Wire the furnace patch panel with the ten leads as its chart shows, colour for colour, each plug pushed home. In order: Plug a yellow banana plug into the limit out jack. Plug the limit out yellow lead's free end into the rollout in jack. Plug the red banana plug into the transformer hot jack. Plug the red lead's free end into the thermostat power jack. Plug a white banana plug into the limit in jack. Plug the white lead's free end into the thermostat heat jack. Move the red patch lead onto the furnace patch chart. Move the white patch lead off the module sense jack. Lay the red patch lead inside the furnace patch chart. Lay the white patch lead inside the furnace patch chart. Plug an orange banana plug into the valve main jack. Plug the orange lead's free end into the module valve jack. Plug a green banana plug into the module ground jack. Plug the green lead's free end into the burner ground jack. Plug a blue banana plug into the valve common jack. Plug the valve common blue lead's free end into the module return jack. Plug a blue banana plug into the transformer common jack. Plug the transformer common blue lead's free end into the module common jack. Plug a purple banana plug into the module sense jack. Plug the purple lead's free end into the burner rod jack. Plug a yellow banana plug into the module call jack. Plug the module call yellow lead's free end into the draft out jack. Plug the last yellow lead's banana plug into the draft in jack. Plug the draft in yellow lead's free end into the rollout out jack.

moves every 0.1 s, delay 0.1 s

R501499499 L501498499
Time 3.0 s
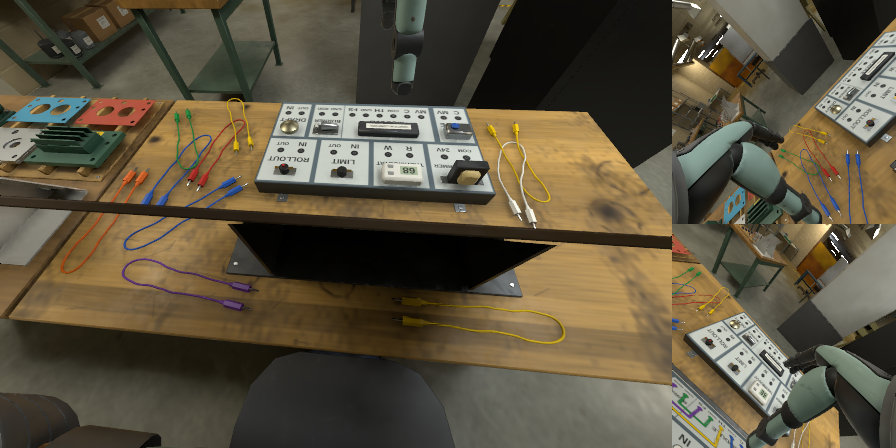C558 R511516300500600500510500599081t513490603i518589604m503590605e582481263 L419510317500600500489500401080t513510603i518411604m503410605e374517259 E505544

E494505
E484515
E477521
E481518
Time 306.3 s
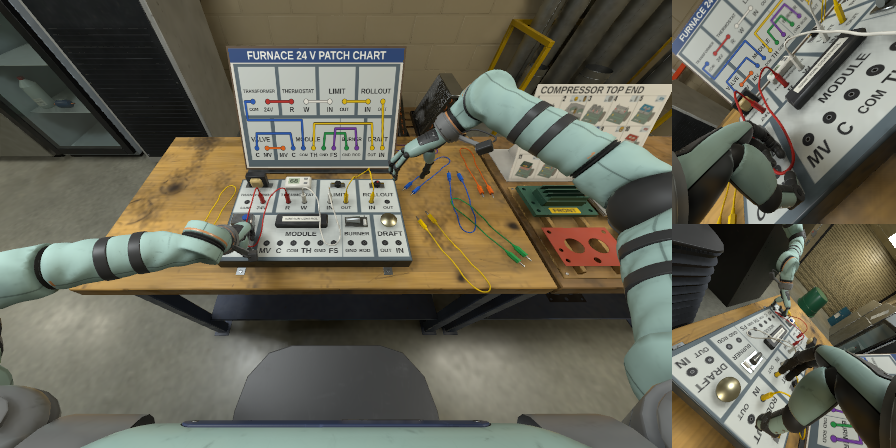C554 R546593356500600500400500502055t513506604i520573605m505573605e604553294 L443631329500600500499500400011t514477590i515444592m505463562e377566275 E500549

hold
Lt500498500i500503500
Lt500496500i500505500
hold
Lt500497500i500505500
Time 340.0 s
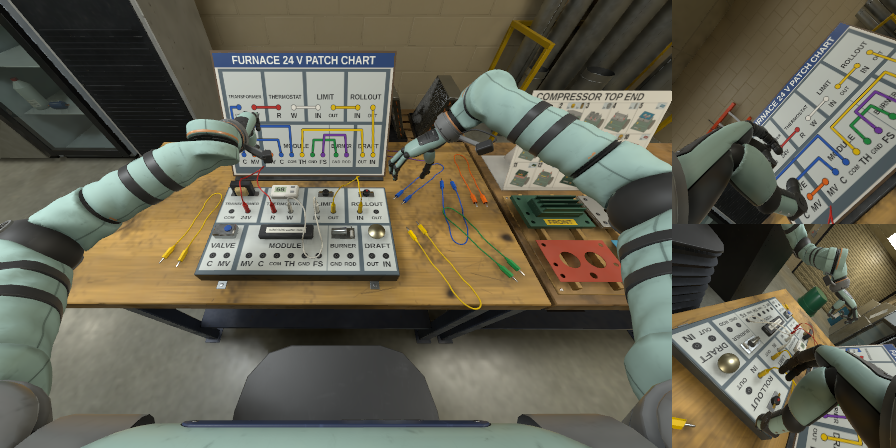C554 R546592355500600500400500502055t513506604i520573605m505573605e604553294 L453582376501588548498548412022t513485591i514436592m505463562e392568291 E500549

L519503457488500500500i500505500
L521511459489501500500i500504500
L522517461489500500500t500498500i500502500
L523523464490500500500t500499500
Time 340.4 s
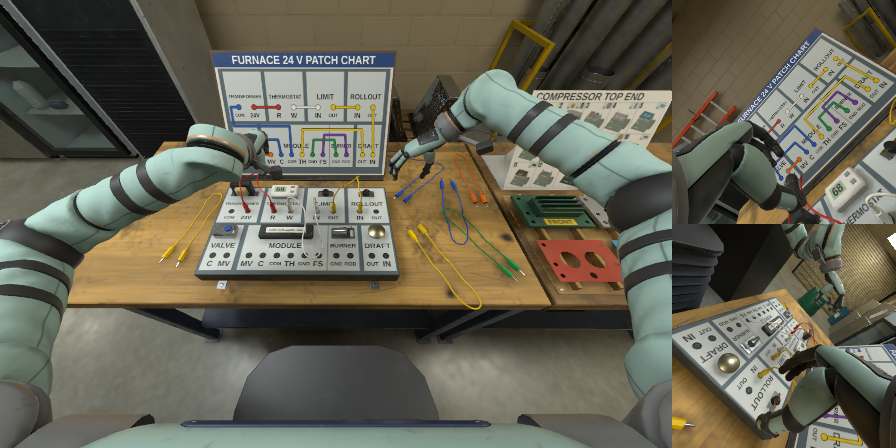C554 R546593356500600500400500502055t513506604i520573605m505573605e604553294 L462584356501594533498533406015t514480591i514442592m505463562e393569292 E500549

L524527466490500500500t500500499i501503499m500500499
L524528466490500500500i500501500m499500500e516514506
L523528466491500500500t500499499i500502499m500500499
L523528465491500500500t500499500i499499500m500500501
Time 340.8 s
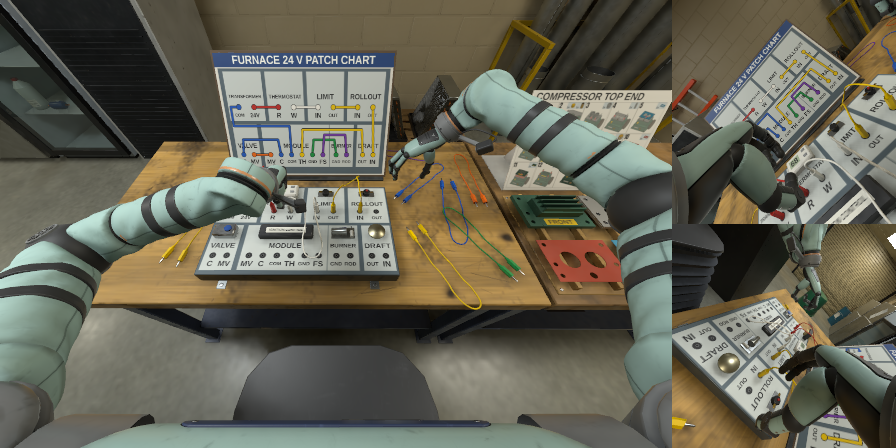C554 R546592356500600500400500502055t513506604i520573605m505573605e604553294 L472596340500598519498519402013t514479590i515444591m505463562e399575294 E500549

L523527466490500500500i500499500
L521524470491500500500
L517520474493500500500
L512514481495500500500
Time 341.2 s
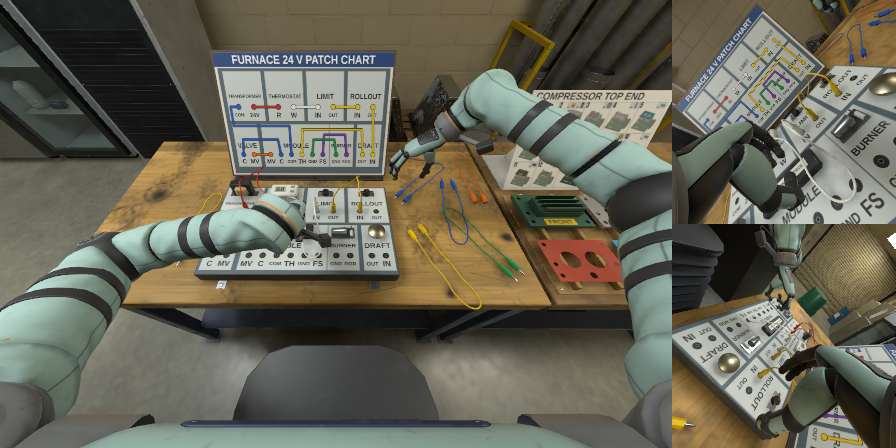C554 R546592356500600500400500502055t513506604i520573605m505573605e604552294 L481609325500600506498506400012t514478590i514443591m505464563e408583295 E500549

L507508489497500500500
L503503494
hold
hold
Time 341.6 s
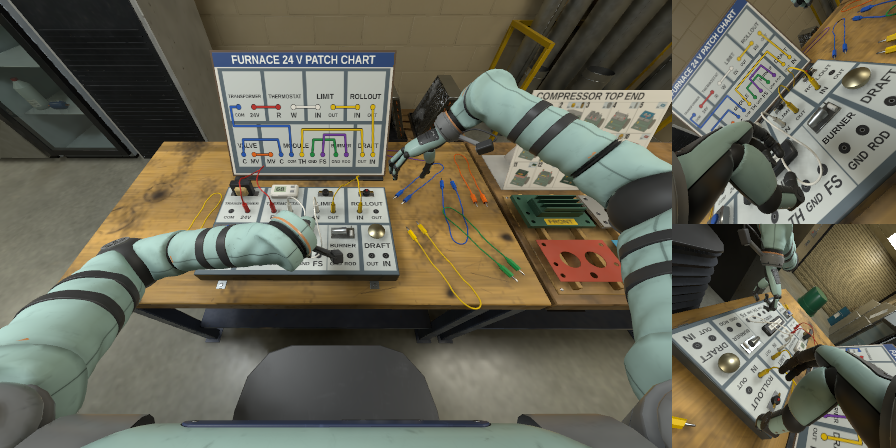C554 R546592356500600500400500502055t513506604i520573605m505573605e604552294 L485614320500600501498501400012t514478590i514443591m505464563e411586294 E500549

hold
L499508500t500499500i500501500m500500499
L499518500t500497499i500503499m500500497
L498525499499500499500t500499500i500501500m500500499
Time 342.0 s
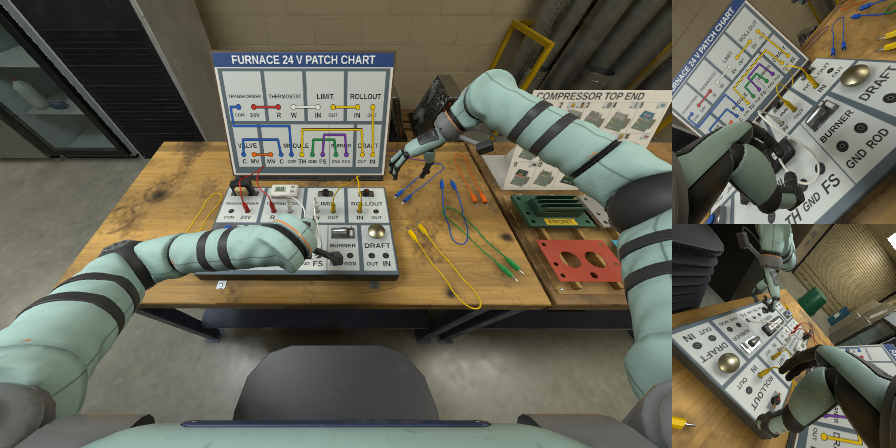C554 R546592356499600500400499502055t513506604i520573605m505573605e604552294 L485617320500600500498500400012t514478590i514443591m505463562e411587294 E500549

L499527499m500500501
L499523499t500501501i500499501
L499517499m500500501
L499511499
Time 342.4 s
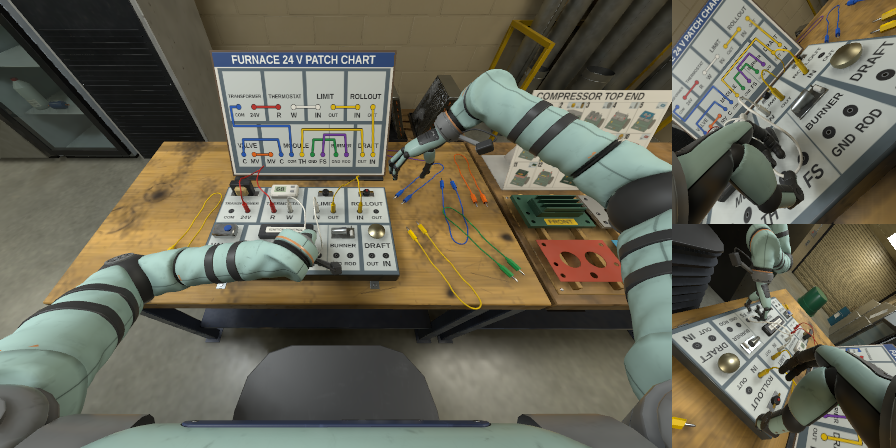C554 R546592356500600500400500502055t513506604i520573605m505573605e604552294 L485628320500600499498499400011t514477590i514444591m505464562e410592289 E500549

L499507499
L500503499
hold
hold
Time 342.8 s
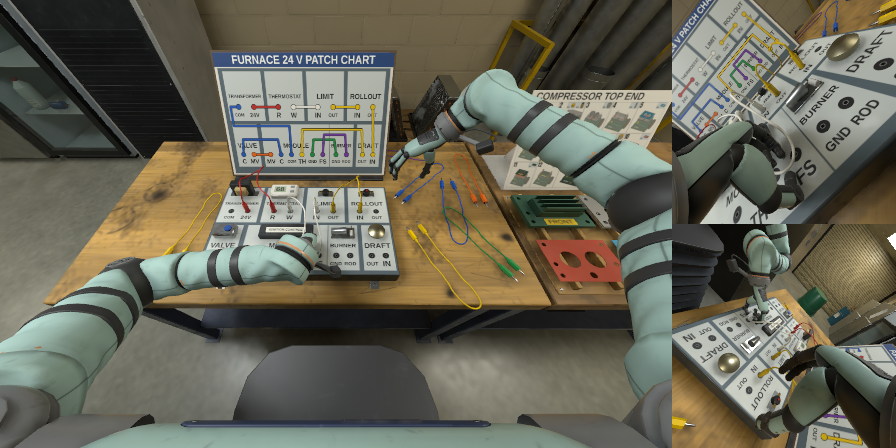C554 R546592356500600500400500502055t513506604i520573605m505573605e604553294 L485631320500600499498499400011t514477591i515444592m505464563e409593288 E500549

Lt500497500i500503500
Lt501495500i501505500
hold
Li500505500
Li500505500
Lt500499500i500505500
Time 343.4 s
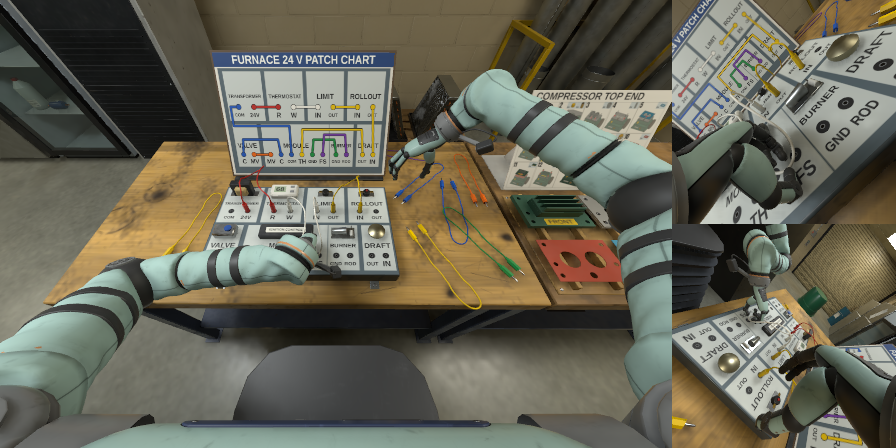C554 R546592356500600500400500502055t513506604i520573605m505573605e604553294 L485631320500600499498499400004t515473591i515449592m505464563e409593288 E500549

Lt500498500i501505500
Lt500497500i501505500
Lt500496499i501505499
Lt499496499
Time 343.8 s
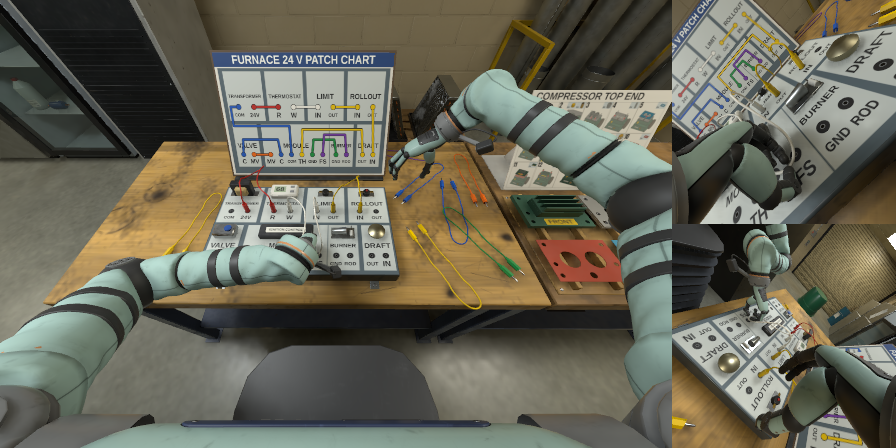C554 R546592356500600500400500502055t513506604i520573605m505573605e604553294 L485631320500600499498499400000t515471591i516454592m505464562e409593288 E500549

Lt500496500
Lt500496500i501504499
Lt500496500i500504499
L499499499t500500499i500501499
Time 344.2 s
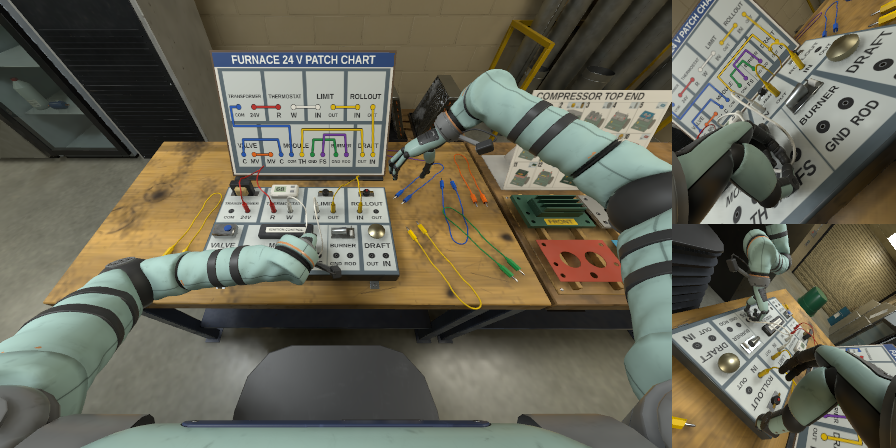C554 R546592356500600500400500502055t513506604i520573605m505573605e604553294 L485631320500600499498499400000t515468591i516457592m505464562e409593288 E500549

Lt500496498i500503498m500500499
Li501504497m500500497
hold
L500497499m500500497
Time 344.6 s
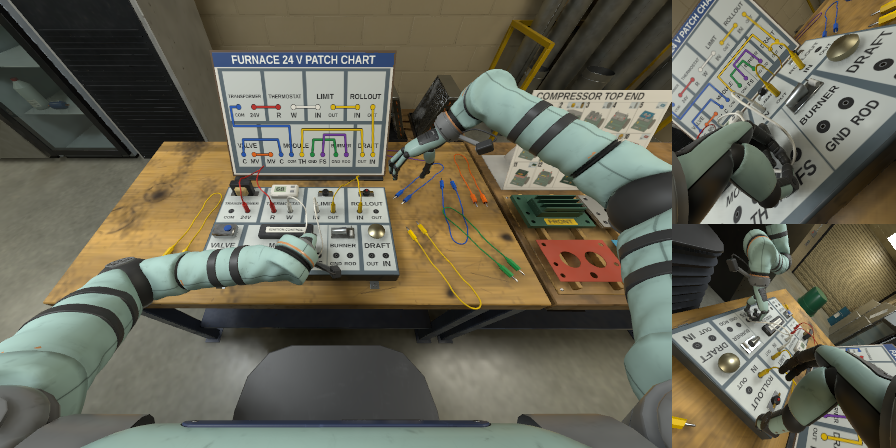C554 R546592356499600500400499502055t513506604i520573605m505573605e604553294 L485631320500600499498499400000t515468591i516457592m505464561e409593288 E500549

L499493499m500500497
L499486500501500500500e500494505
L498480501503500501500m500500498e500492507
L497472502504500501500m500499498e499491507
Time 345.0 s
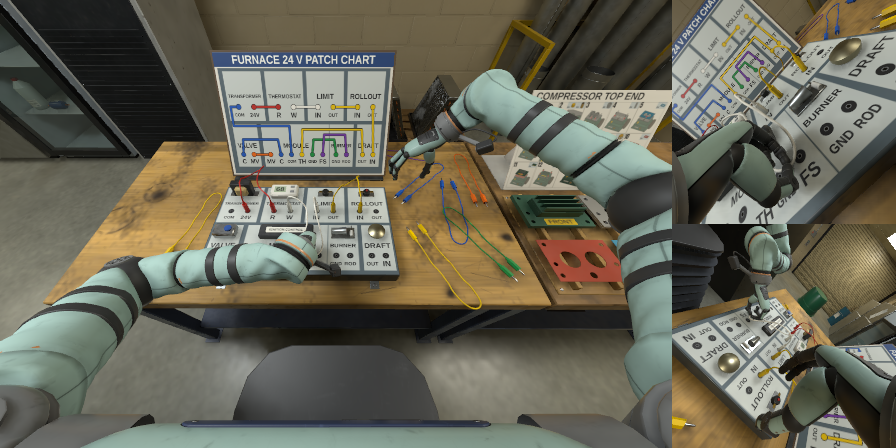C554 R546592356500600500400500502055t513506604i520573605m505573605e604552294 L484628320501600500498500400000t515468591i516457592m505463558e409592289 E500549

L495465503505500500500e499489508
L494460507506499500500e498486509
L493458511507499500500e498483510
L493459515508500500500e497480511
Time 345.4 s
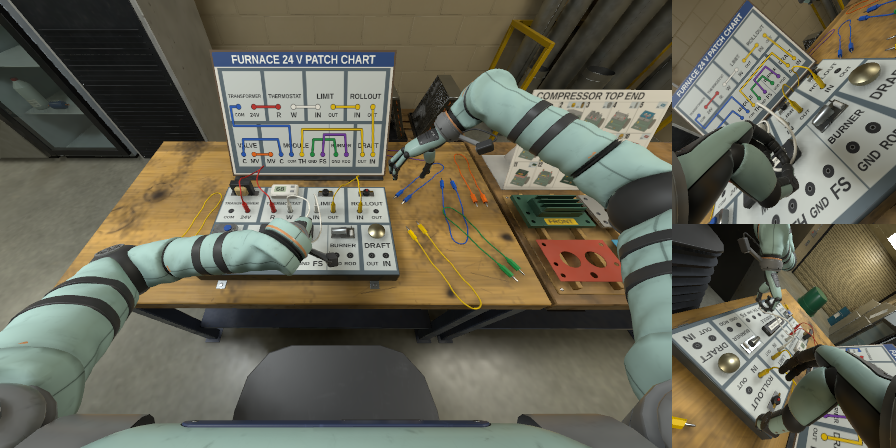C554 R546592356499600500400499502055t513506604i520573605m505573605e604552294 L483614323500600508498508400000t515468591i516457592m505463556e409587292 E500549

L493460519508500500500
L493461523507500501500
L493464526507500501500
L493469530508500500500
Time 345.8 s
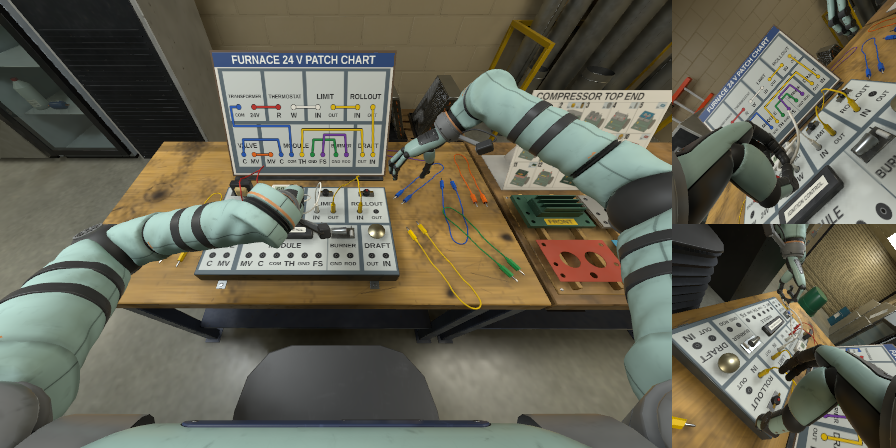C554 R546592356500600500400500502055t513506604i520573605m505573605e604553294 L480596332500598519498519402000t515468591i516457592m505462556e407578297 E500549

L493473534508500500500
L493478536508500500500
L494482539508500500500
L495488541508500500500
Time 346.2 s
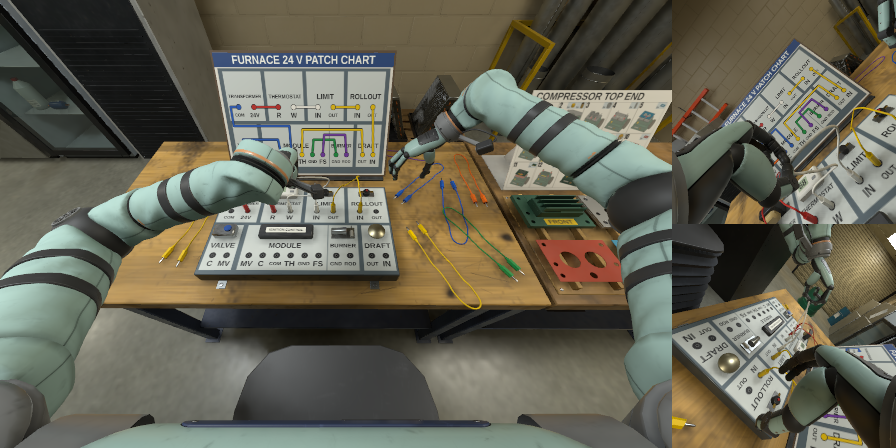C554 R546592356500600500400500502055t513506604i520573605m505573605e604553294 L477584348500595530498530405000t515467591i517457592m505462556e406571300 E500549

L497493542508500499500
L498499542508500499500e506494505
L499504542508500500500e507496505
L500511541508500500500e510501504
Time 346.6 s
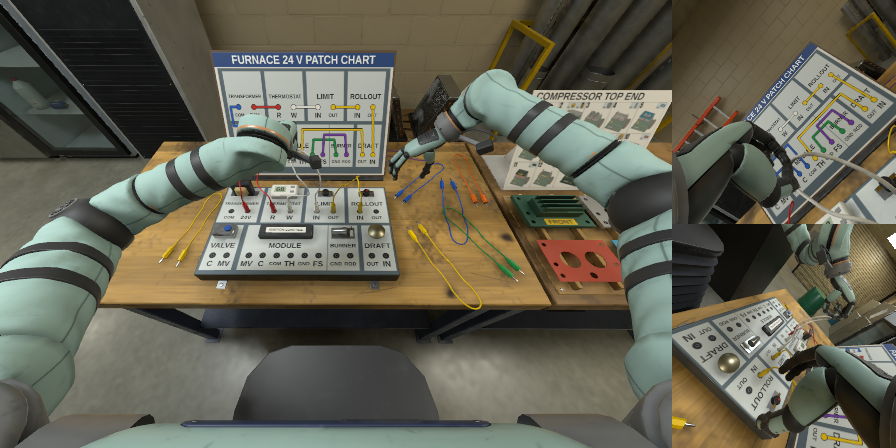C554 R546592355500600500400500502055t513506604i520573605m505573605e604552294 L476581367500592540499540408000t515467591i516457592m505463556e408568302 E500549

L500516539508500500500e512504504
L499521536508500500500e512507503
L500525533508501499500e514509503
L500525529507501499500e515509503
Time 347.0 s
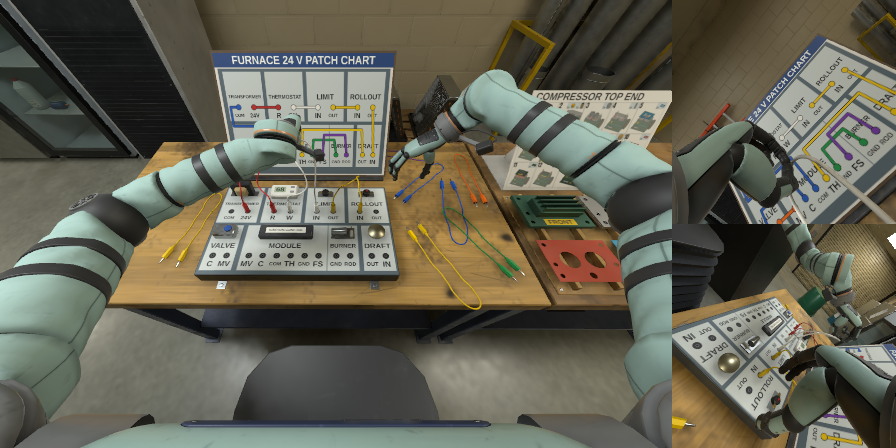C554 R546593355500600500400500502055t513506604i520573605m505573605e604553294 L476588386500587549499549413000t515467591i516457592m505463556e413569304 E500549

L500525524506500500500e516509502
L500525519506500500500
L500525516505501500500
L500525513505501500500
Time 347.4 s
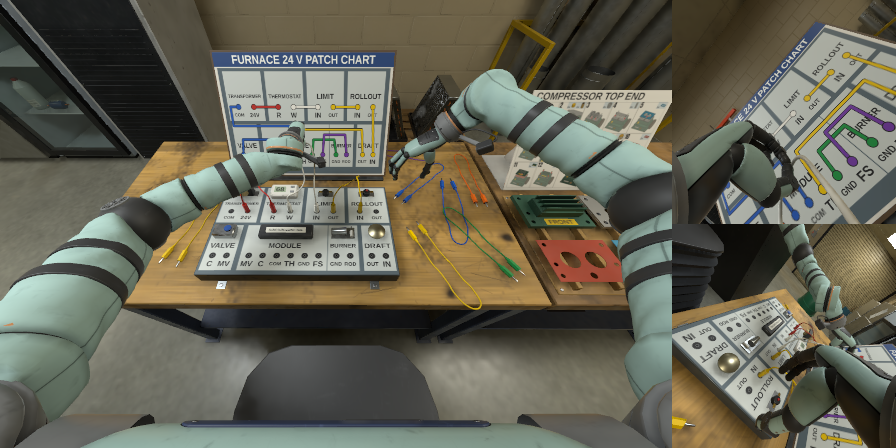C554 R546592355500600500400500502055t513506604i520573605m505573605e604552294 L477599398500582557499557418000t515467591i516457592m505463556e419572304 E500549

L500524512505500499500
L500522511504500499500
L501520511503500500500
L501517510503500500500
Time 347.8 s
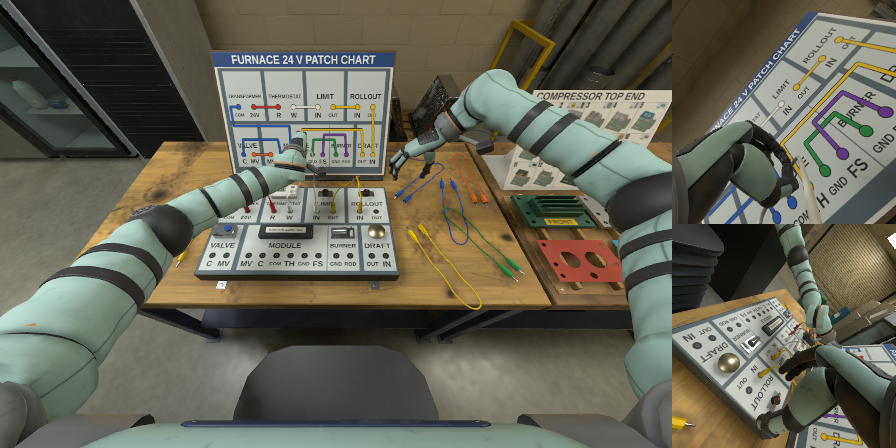C554 R546592355500600500400500502055t513506604i520573605m505573605e604552294 L477609405501578562499562422000t515467591i517457592m505463556e427577304 E500549

L500513509
L500509508501500500500
L500505506
L499502503
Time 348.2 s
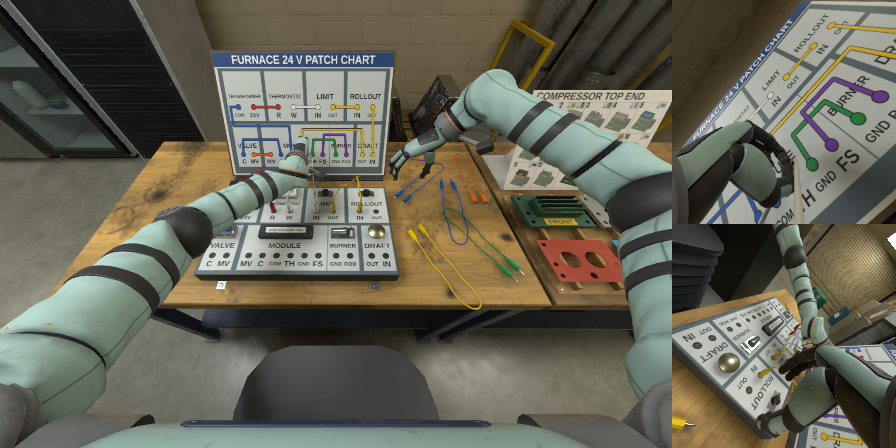C554 R546592355500600500400500502055t513506604i520573605m505573605e604552294 L477616410501577564499564423000t515467591i517457592m505463556e435578305 E500549

L499500501
hold
hold
L496498499
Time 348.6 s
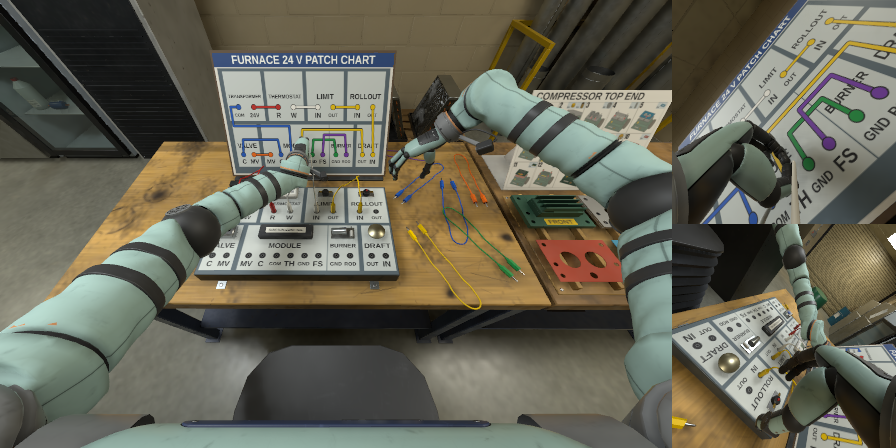C554 R546592355499600500400499502055t513506604i520573605m505573605e604552294 L477617412501577564499564423000t515467591i517457592m505463556e438578305 E500549

L493498499
L489498500
L487497500
L489497499
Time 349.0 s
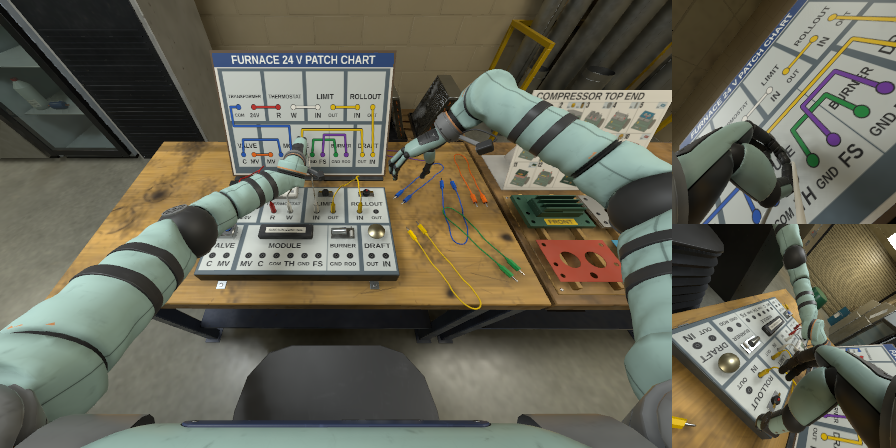C554 R546592355499600500400499502055t513506604i520573605m505573605e604552294 L475617412501577564499564423000t515467591i517457592m505463556e436578305 E500549

L492498499
L497500496e498498501
L502500492
L506501487
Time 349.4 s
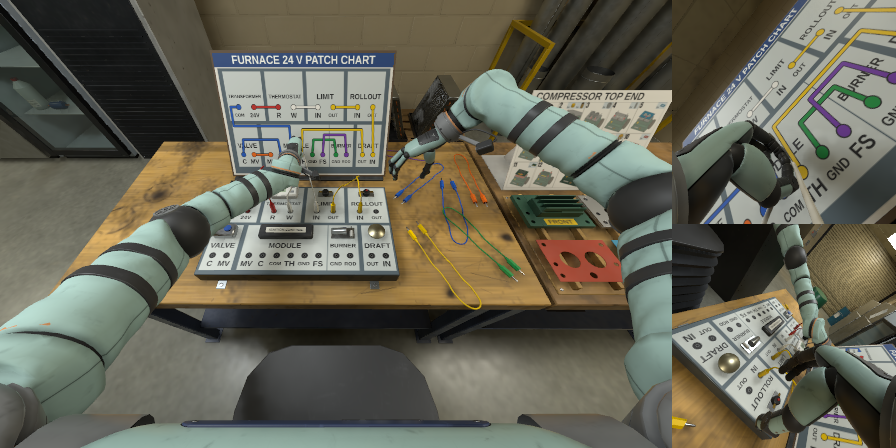C554 R546592355499600500400499502055t513506604i520573605m505573605e604552294 L472617412501577564499564423000t515468591i517458592m505463556e433578305 E500549

L507502484
L506501486
L505500489
hold
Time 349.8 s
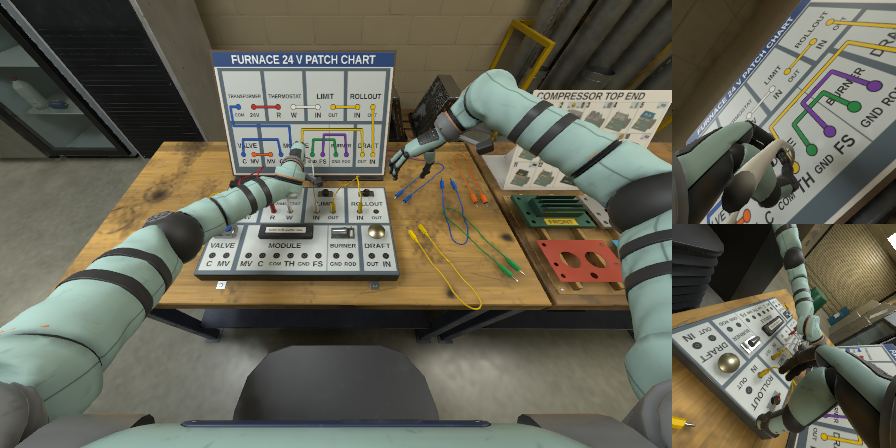C554 R546592355499600500400499502055t513506604i520573605m505573605e604552294 L474618406501577564499564423000t514468591i517457592m505463556e429580303 E500549

L500499497
hold
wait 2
Lt500501499i499498499m500501501
Lt500510500i498487500m500501504
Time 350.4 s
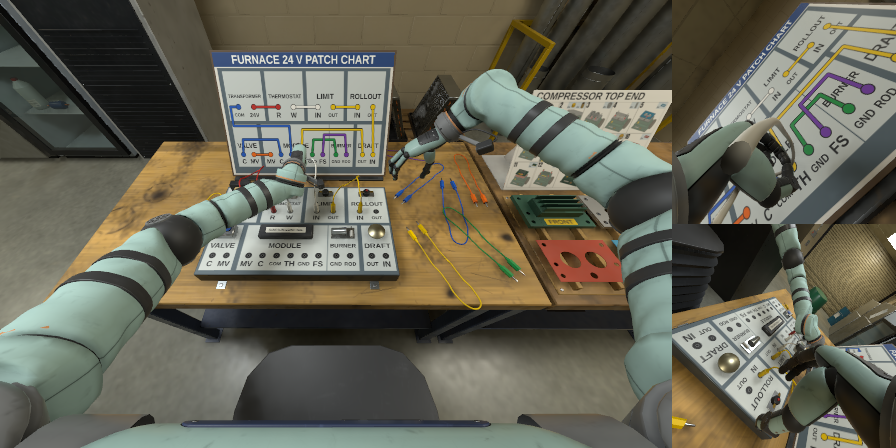C554 R546592355500600500400500502055t513506604i520573605m505573605e604552294 L475618405501577564499564423000t514468591i517457592m505463556e428581303 E500549

Lt499516501i497480500m500501506
Lt499515500i498482500m500501504
Lm500500503
hold
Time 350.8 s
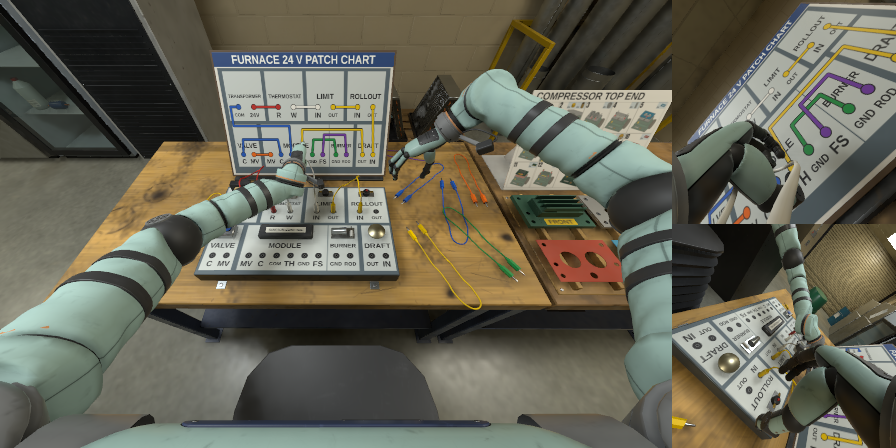C554 R546592355500600500400500502055t513506604i520573605m505573605e604552294 L475618405501577564499564423015t514480591i514441592m505464561e428581303 E500549

Lt500502500
Lt500501500
L499496499
L500492498
L500486497
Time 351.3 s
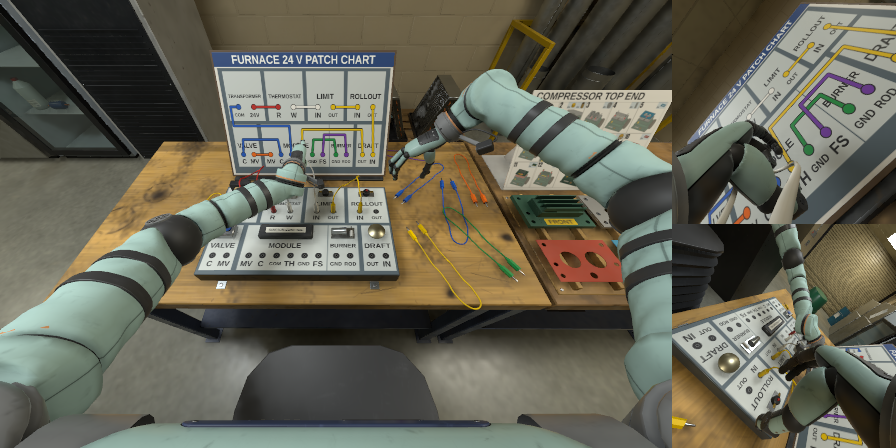C554 R546592355500600500400500502055t513506604i520573605m505573605e604552294 L475618405501577564499564423021t513484591i514437591m505464562e428581303 E500549

L499480497
L499474496
L499469496e489486504
L500463495e489483505
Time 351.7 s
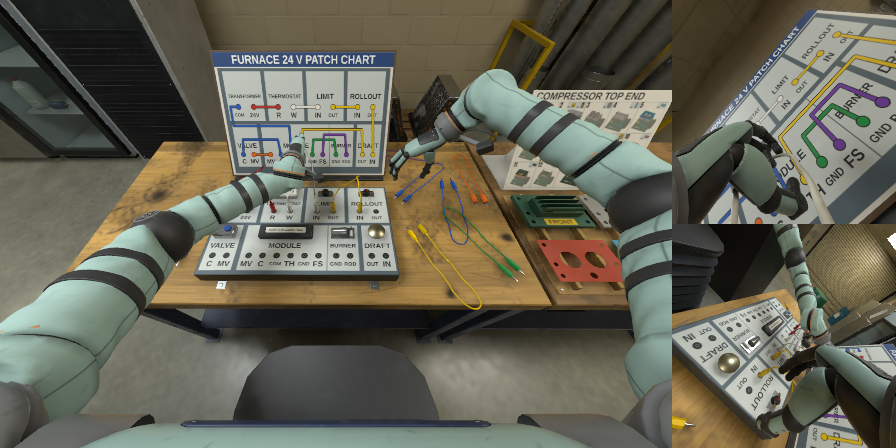C554 R546592355499600500400499502055t513506604i520573605m505573605e604552294 L475610404500577564499564423021t514484591i514437591m505464562e425579303 E500549

L500459493500501500500e488483503
L499458490500501499500e487483502
L497459487499500499500t500501500i500499500
L494467480496500498500
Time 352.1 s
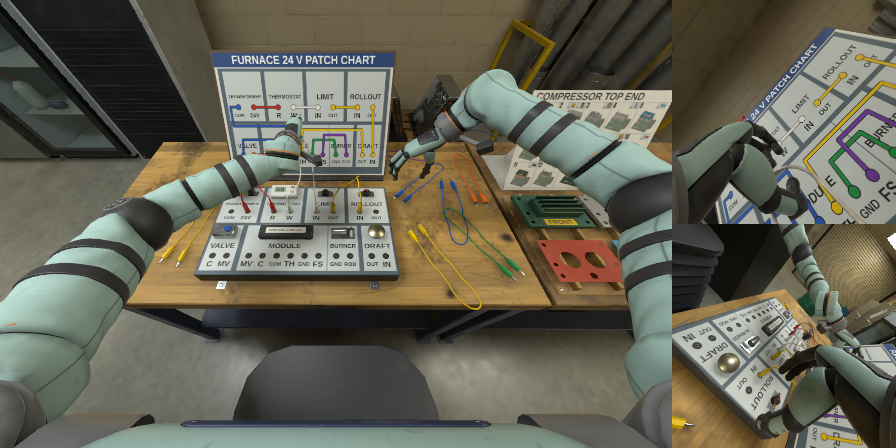C554 R546593355499600500400499502055t513506604i520573605m505573605e604553294 L475593401502577564499564423021t514484591i514437591m505464562e418571304 E500549

L492476473494501496500
L490487466492502494500e473495490
L487496460490502493500e470497486
L486501456488502492500e470499483
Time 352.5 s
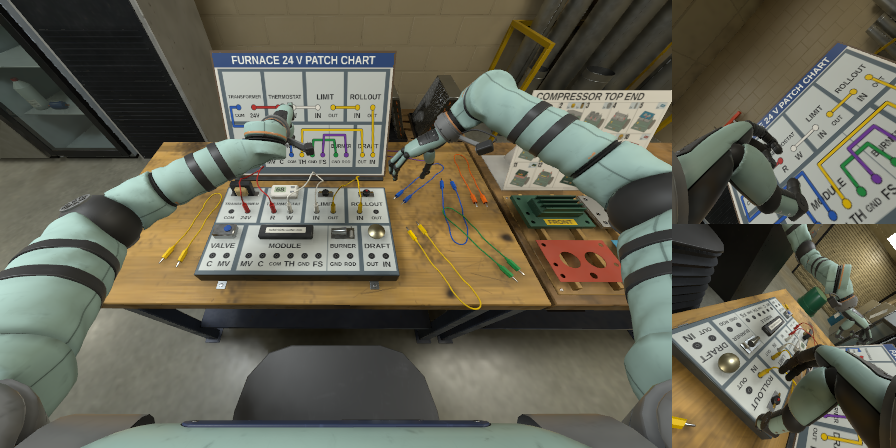C554 R546593355499600500400499502055t513506604i520573605m505573605e604553294 L472583390507581558501558418023t514485591i514436591m505464562e408568302 E500549

L485503454487502491500e470498480
L485505453487502491500e470497478
L485506453487502492500e470495477
L485506453487502492500e471493476
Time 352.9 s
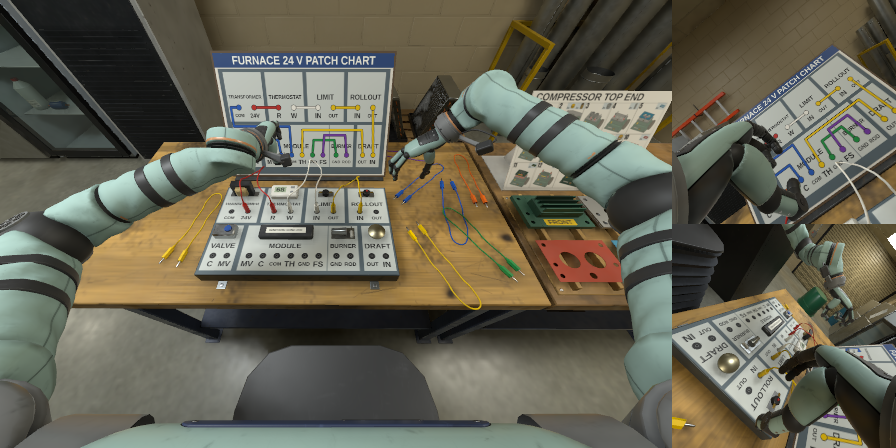C554 R546593356499600500400499502055t513506604i520573605m505573605e604553294 L466585370519589542504542409023t514485591i514436591m505464562e394567293 E500549

L486506455487502492500e472491474
L487505459488502492500e476489475
L489504464490502493500
L492503474492501495500
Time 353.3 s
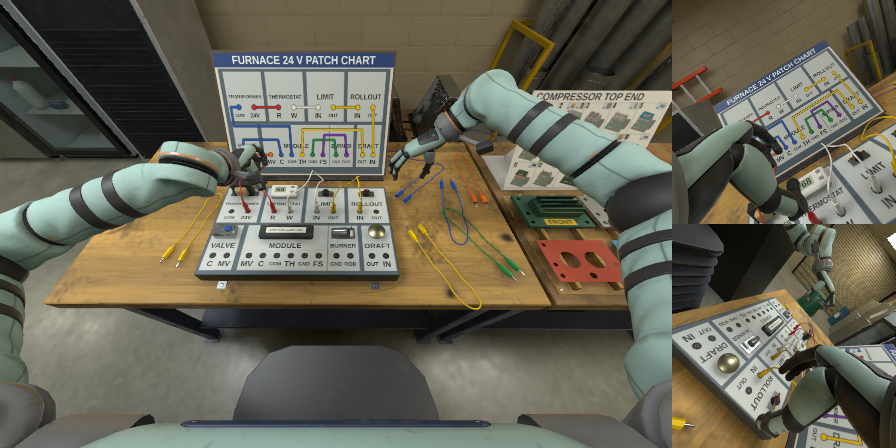C554 R546592356499600500400499502055t513506604i520573605m505573605e604553294 L460587350531592525505525403023t514485591i514436591m505464562e381563282 E500549

L496502484495501497500
L498500493
hold
L500499499
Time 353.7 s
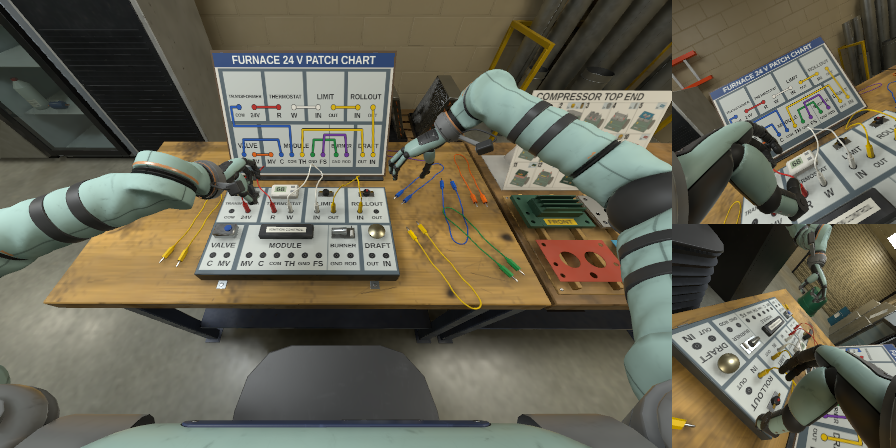C554 R546592356500600500400500502055t513506604i520573605m505573605e604553294 L458589342536592518504517402023t514485591i514436591m505464562e377560276 E500549

hold
hold
hold
L500499499
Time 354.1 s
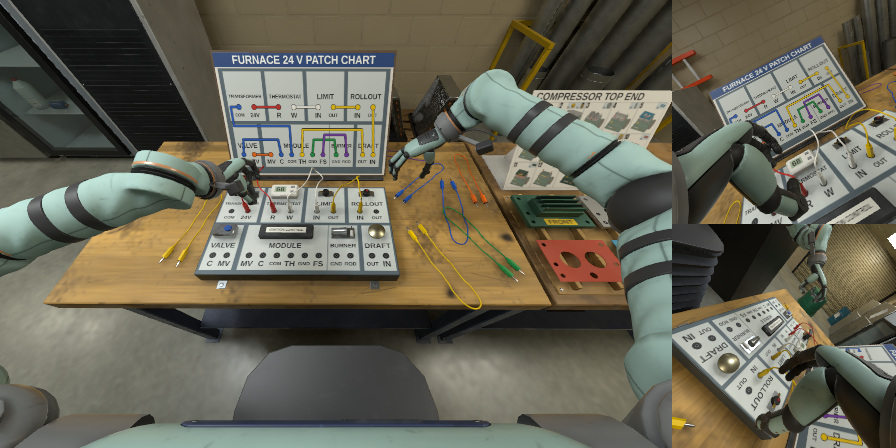C554 R546592356500600500400500502055t513506604i520573605m505573605e604553294 L457589342536592518504517402023t514485591i514436591m505464562e377560276 E500549

hold
hold
hold
hold
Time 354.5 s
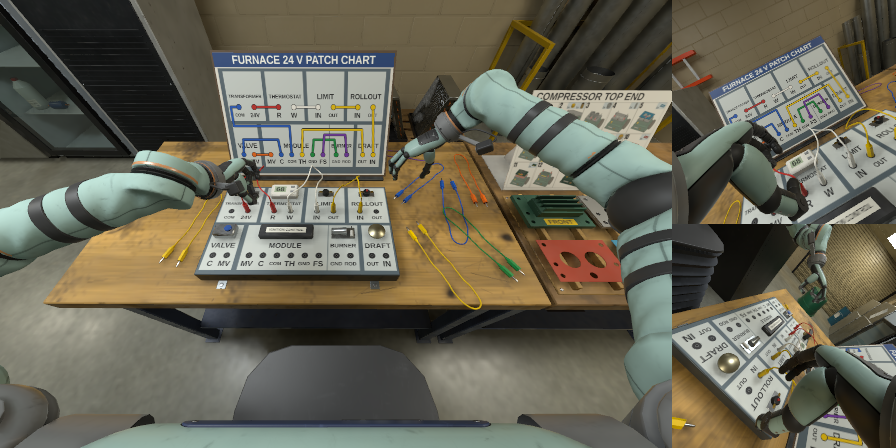C554 R546592356500600500400500502055t513506604i520573605m505573605e604553294 L457589342536592517504517402023t514485591i514436591m505464562e377560276 E500549

Rt500498500i499502500m500495499
Rt500493500i497508500m499482492
Rt500488500i495513500m499469477
Rt500486499i494513498m500470466
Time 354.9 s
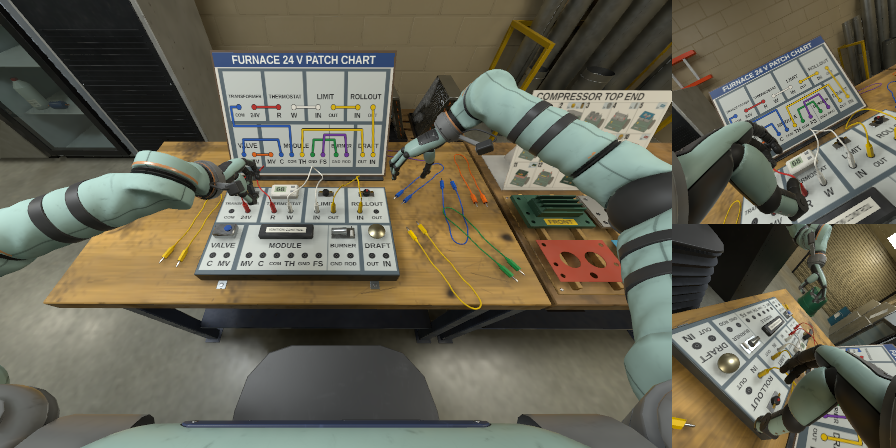C554 R546592356500600500400500502055t513502605i518578606m505561601e604553294 L457589342536592517504517402023t514485591i514436591m505464562e377560276 E500549

Ri497508498m500481468
Rt500495499m500493482
Ri498502499m501498491
Ri499501500m501500495
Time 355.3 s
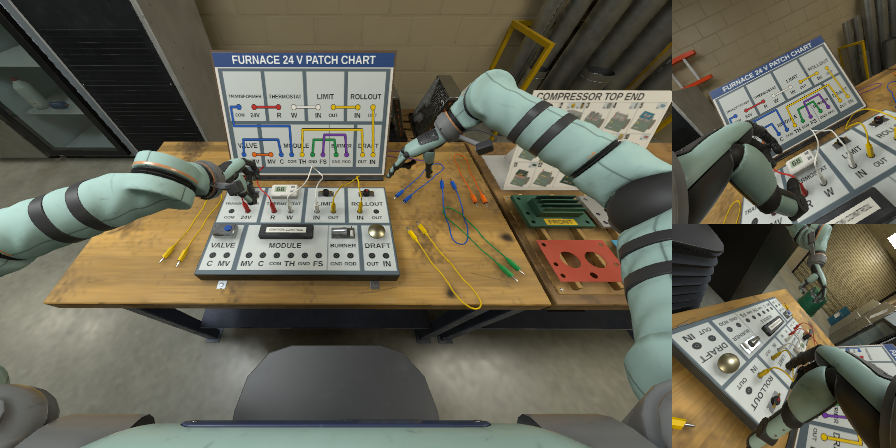C554 R546592356500600500400500502060t512490603i514588604m505537567e604553294 L457589342536592517504517402023t514485591i514436591m505464562e377560276 E500549

hold
Rm500500498
Li500500501
Lt500502504i500496506m500500506
Lt501510511i501488512m499493523
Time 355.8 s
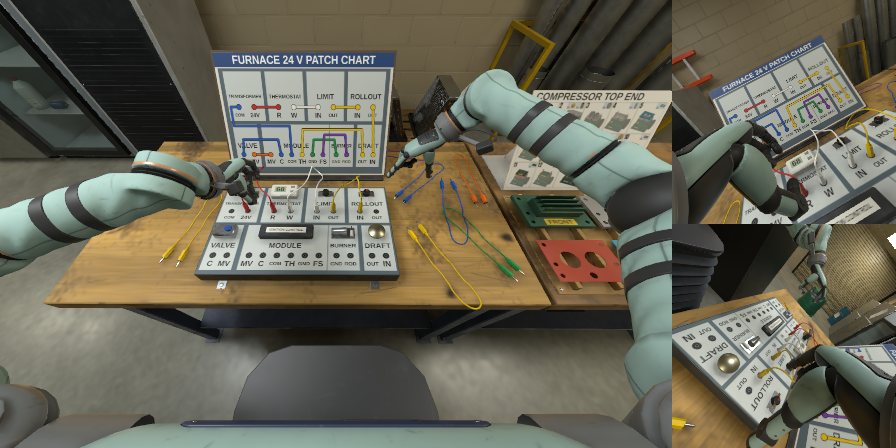C554 R546592356500600500400500502061t512490603i513589604m505537562e604553294 L457589342536592517504517402023t514485591i514436591m505464562e377560276 E500549

Lt500519513i503480512m499470539
Lt500521508i505483507m500450535
Lt499515503m501459520
Li504495500m501471505
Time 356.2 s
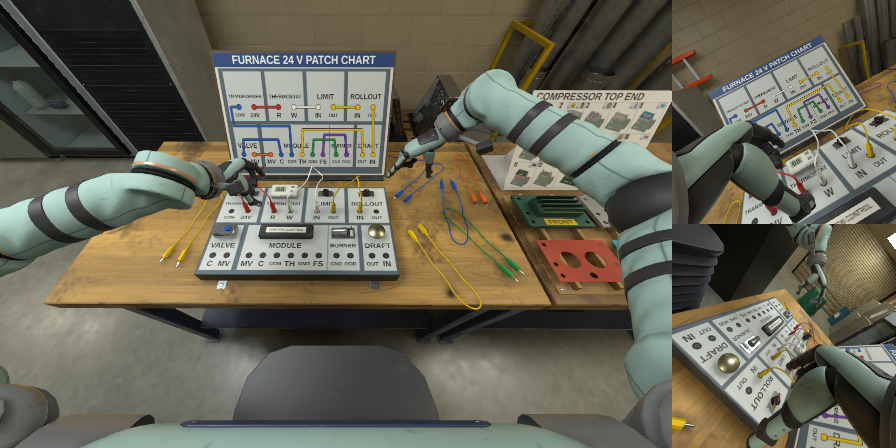C554 R546592356500600500400500502061t512490603i513589604m505536562e604553294 L457589342536592517504517402061t514502604i516416605m504440601e377560276 E500549

Lt499504499m501488500
hold
hold
Lt500501500m500499500
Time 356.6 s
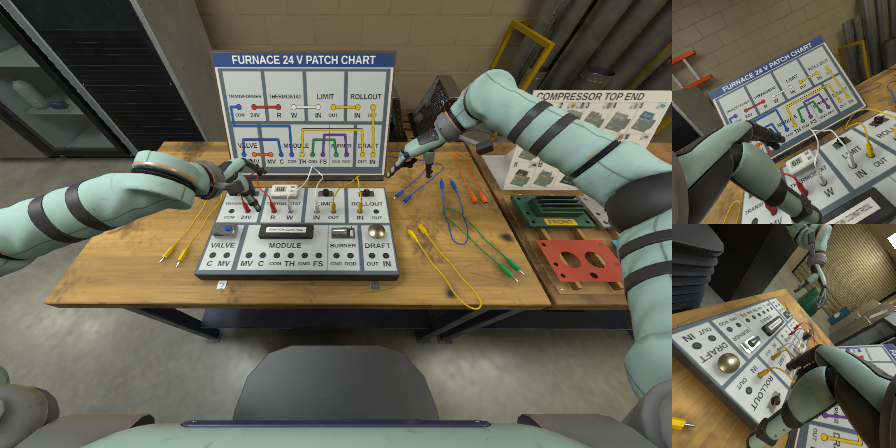C554 R546592356500600500400500502061t512490603i513589604m505536562e604553294 L457589342536592517504517402080t513510603i520412605m506412605e377560276 E500549

Rt500504501i500496501 Lt500491501i500504500m500504500
Rt501508500i500491500 Lt500485502i500510501m500510500
Rt500511496i500489496 Lt500484501i500511500m500512500
Rt500512490i500489491 Lt500488500m500512500
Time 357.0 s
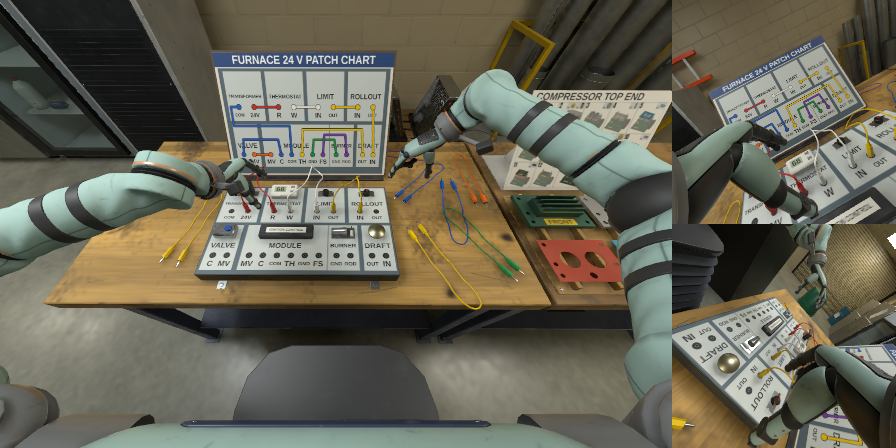C554 R546592356500600500400500502051t513496604i513582605m505536562e604553294 L457589342536592517504517402069t513500605i520420607m506417605e377560276 E500549

Rt500505494i500495494 Lt500489500i500506499m500512500
Rt500504494i500497495 Lt500495500i500510500m500512500
Rt500503499i500498500 Lt500494500i500510500m500505500
Rt500501498i500500499 Lt500496500i500504500m500505500
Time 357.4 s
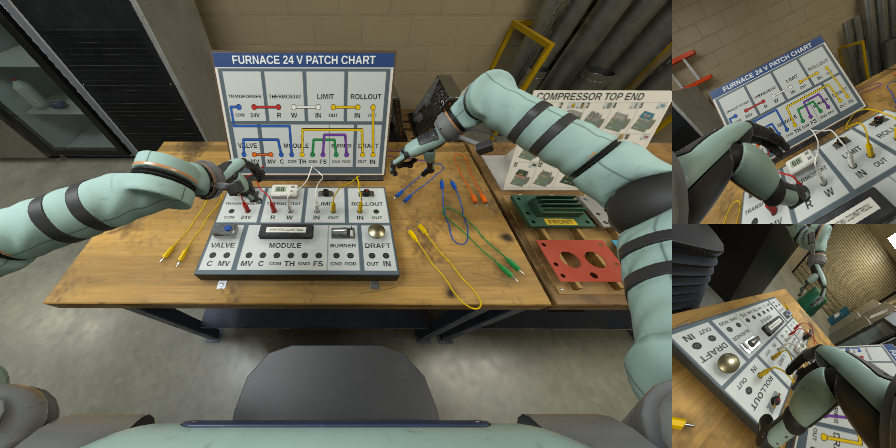C554 R546592356500600500400500502038t513505596i513573597m505536562e604553294 L457589342536592517504517402045t513489605i520431606m506432605e377560276 E500549

Rt500503499i500497500 Lt500501500m500501500
Rt500507499i500493499m500500498 Lt500497499i500502499m500504499
Rt501511499i501488498m500500497 Lt500501500i500501500m500501500
Rt500498499i500502498m500500501 Lt500496500i500502500m500502500
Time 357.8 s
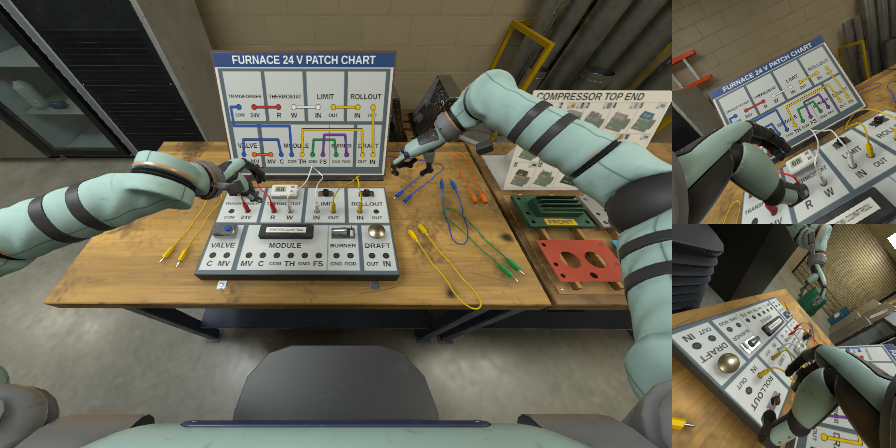C554 R546592356500600500400500502030t513510595i513569596m505537561e604553294 L457589342536592517504517402039t513487604i520434605m506435605e377560276 E500549

Ri499506499m500500502 Lt500499500
Ri499508500 Lt500497500i500502500
Lt499500500i500501500
Lt500501500
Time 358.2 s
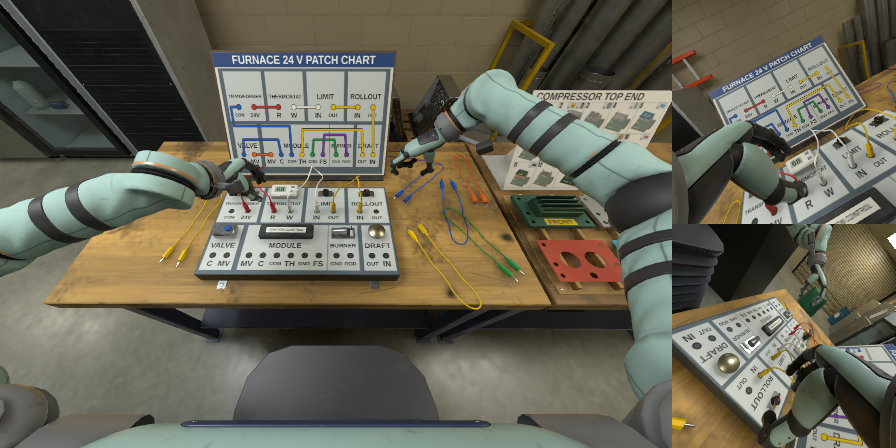C554 R546592356500600500400500502035t513507594i513572595m505537562e604553294 L457589342536592517504517402036t513485604i520436605m505436605e377560276 E500549

Lt500501500
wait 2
B501498500
B503492500
B505481500
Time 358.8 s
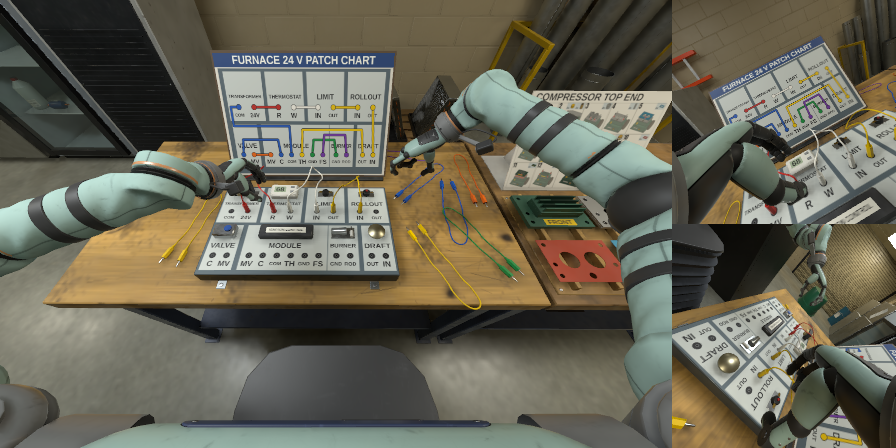C554 R546592356500600500400500502036t513506594i513572595m505537563e605553294 L458589342536592518504517402037t513485604i520436605m505436605e377560276 E500549

B508470499
L508498500 B511461499
B513453499
B515446499
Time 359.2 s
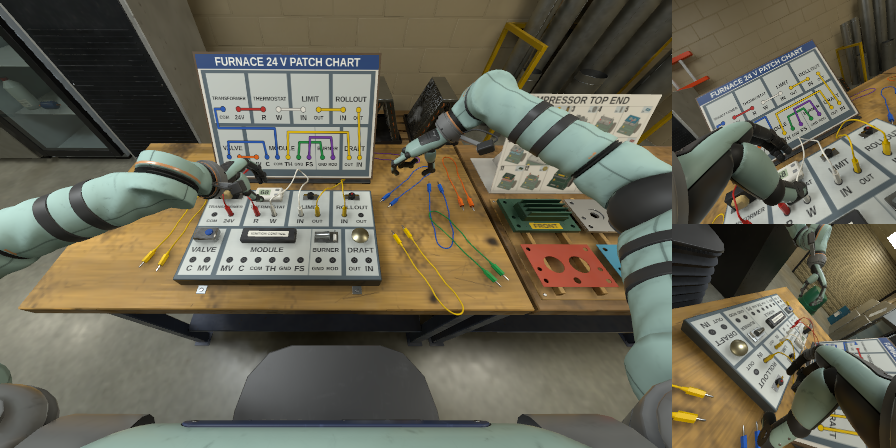C554 R547592356500600500400500502036t513506594i513572595m505537563e603553294 L459589342536592517504517402037t513485604i520436605m505436605e376561277 E500549

B517442499
B518440499
B517438499
B517439499
